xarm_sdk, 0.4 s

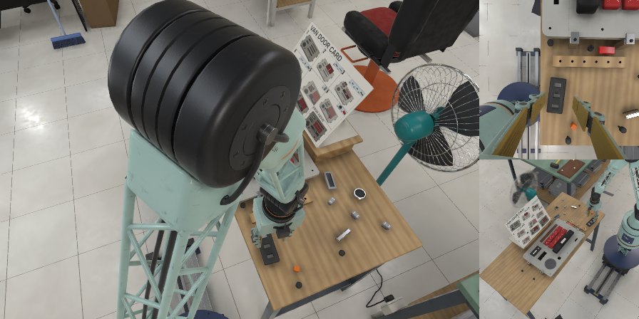R 243 -397 93, 2 -1 -100, -12 -99 1, 74. Base. Camera -38 -176 1036, 53 -21 -82, -36 -93 0
arm.set_servo_cartesian([243.3, -397.2, 92.8, 179.6, -1.1, -7.1])
arm.set_gripper_position(359)
base.move(0.0, 0.0, 0.0)

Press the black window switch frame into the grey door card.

arm.set_servo_cartesian([241.0, -394.5, 79.6, 180.0, 0.1, -7.1])
base.move(0.2, 0.1, 0.0)
